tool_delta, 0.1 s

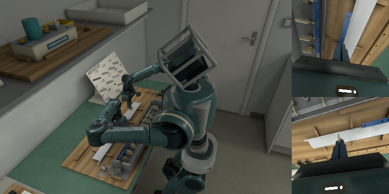R -140 892 1155, -2 100 1, -38 0 -93, 2. L -198 922 944, 0 100 0, -93 0 37, 3. Base. Camera 1828, -2 58 82, 100 3 0

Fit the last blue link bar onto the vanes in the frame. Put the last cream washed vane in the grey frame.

R553471500500501500498 L474472495500500500497 B500500500
